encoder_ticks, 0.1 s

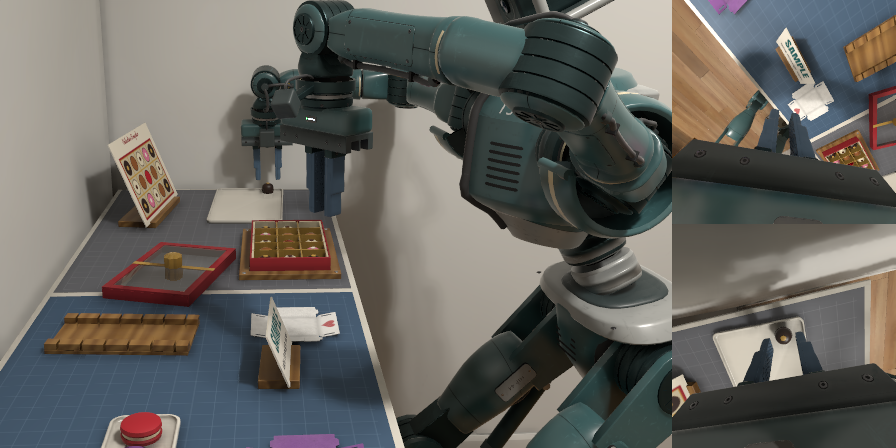R joints 100 88 -99 77 -97 91 -93, 363 -640 49, -3 -13 -99, -99 14 2, 32. L joints 125 41 -103 105 -62 94 -85, 410 163 205, -1 1 -100, 54 -84 -1, 16. Torso joints 257. Base. Camera 612 1070 467, -22 -93 -30, -97 23 2
3182,3052,917,2929,942,3081,993,32,3466,2514,872,3247,1338,3112,1079,16,257,0,0,2048

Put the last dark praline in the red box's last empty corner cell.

3157,3049,904,2925,950,3045,996,29,3466,2514,872,3247,1337,3112,1079,16,257,0,0,2048
